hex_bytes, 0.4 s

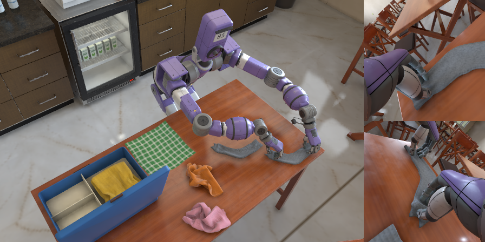R 544 1469 1017, 4 100 -2, 95 -4 -31, 19, tips 15 29 124, 21 63 126, 4 64 125, -13 63 122. L 740 1470 1045, 1 100 -2, -43 3 90, 18, tips 14 -30 124, 21 -63 125, 4 -63 125, -13 -64 122. Base. Camera 1486, 3 77 64, 100 -3 0

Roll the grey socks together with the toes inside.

80882B8007C380C7FEEFC7FE83480180079780380079E8027FF79A802800800800800800800F048007CB801800862802800858801800857801800800800
